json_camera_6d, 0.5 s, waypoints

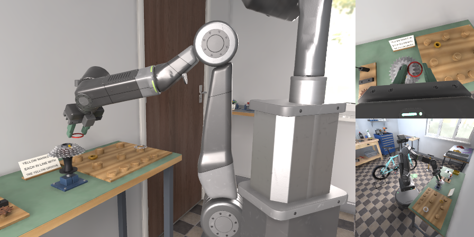R -343 46 880, -46 68 57, 68 -14 72, 41. Base. Camera 381, 0 -98 -19
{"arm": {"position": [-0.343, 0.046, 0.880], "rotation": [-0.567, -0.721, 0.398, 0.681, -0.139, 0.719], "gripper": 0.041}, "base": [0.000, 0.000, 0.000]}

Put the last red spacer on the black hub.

{"arm": {"position": [-0.369, 0.065, 0.856], "rotation": [-0.556, -0.736, 0.386, 0.680, -0.136, 0.720], "gripper": 0.031}, "base": [0.000, 0.000, 0.000]}
